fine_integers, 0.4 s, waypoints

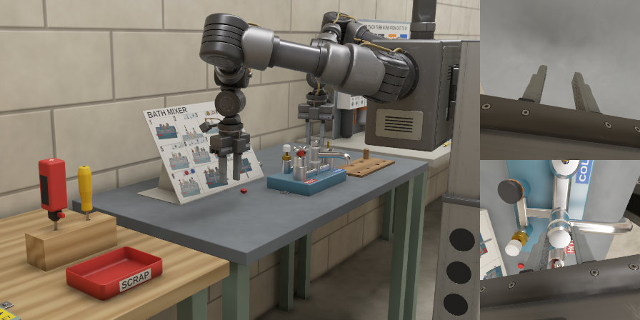R 388 -82 971, 0 1 -100, -98 -21 0, 33. L 461 311 923, 1 -1 -100, -23 -97 0, 39. Base. Camera -345 1536 1304, 52 -82 -22, -84 -54 1
38757,-8242,97130,-24363,19768,54,3295,46096,31068,92335,31155,-3598,188,3937,0,0,0

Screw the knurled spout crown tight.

39012,-8368,97142,-14013,28111,39,2547,46131,31021,92332,31168,-3833,69,3937,-16,0,-1
